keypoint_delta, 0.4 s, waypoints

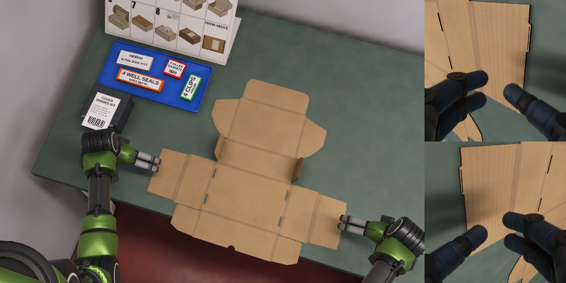R 373 1313 252, -58 73 35, -76 -65 10, 14, tips 0 -16 146, 12 15 147, -12 15 147. L -174 1312 426, 68 74 -4, -68 64 36, 15, tips 0 16 146, 12 -15 147, -12 -15 147. Base. Camera 2218, 0 94 35, 100 0 0

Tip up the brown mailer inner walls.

R503504497500500499500500499t500500500i500500500m500500500 L495504499502497499496503502t500500500i500500500m500500500 B500500500
